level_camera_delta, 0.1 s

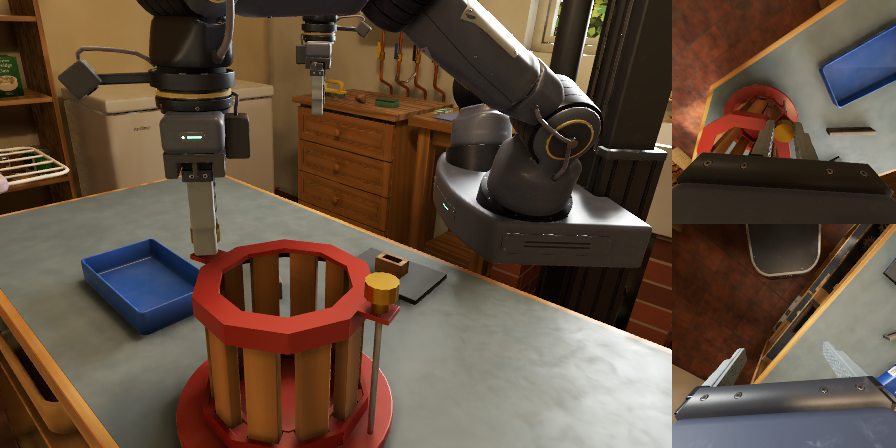R -32 158 991, 0 100 0, -1 0 -100, 110. L -120 193 414, 0 100 -1, -20 1 98, 27. Base. Camera 1180, 1 40 92, 100 -3 0

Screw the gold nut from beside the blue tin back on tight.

R500500500500500500500 L500500500500556500487 B500500500
